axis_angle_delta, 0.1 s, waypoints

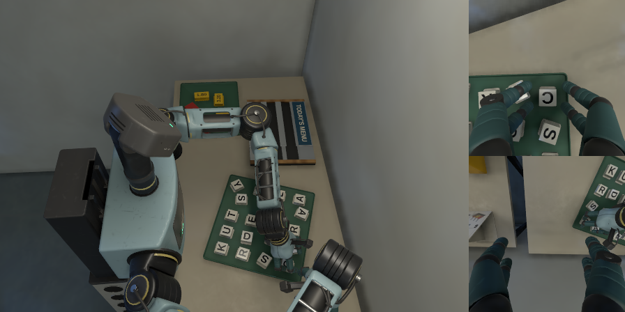R 427 -263 302, 0 0 -100, 0 100 0, 112, tips 19 -66 131, 19 66 131, -19 66 131, -19 -66 131. L 436 -74 65, 35 -14 -93, -38 -93 0, 44, tips 19 30 131, 19 -30 131, -19 -30 131, -19 30 131. Base. Camera 225 -491 1162, 5 60 -80, 100 -8 0

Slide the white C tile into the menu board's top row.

right position: 0.1 0.1 0.0; rotation: -0.71 -0.71 -0.03 0.1; thumb: 0.0 0.0 0.0; index: 0.0 0.0 0.0; middle: 0.0 0.0 0.0; ring: 0.0 0.0 0.0
left position: 0.0 0.0 -2.0; rotation: -0.47 0.63 0.61 0.8; gripper: 4.4; thumb: 0.0 0.1 -0.1; index: 0.0 -0.1 -0.1; middle: 0.0 -0.1 -0.1; ring: 0.0 0.0 0.0
base: 0.0 0.0 0.0
